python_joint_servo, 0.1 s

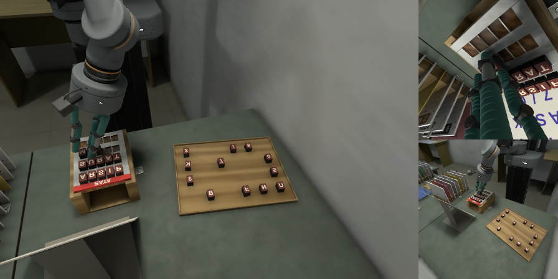R joints 20 -35 36 118 -49 44 -145, 527 -85 106, 0 -39 -92, 0 92 -39, 29. Torso joints 764. Camera 1000 28 562, -65 27 -71, 34 94 5
arm.servo_j([0.348, -0.602, 0.626, 2.064, -0.852, 0.771, -2.524])
arm.gripper.move(0.029)
torso.move(0.764)

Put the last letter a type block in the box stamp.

arm.servo_j([0.347, -0.599, 0.628, 2.060, -0.848, 0.775, -2.525])
arm.gripper.move(0.041)
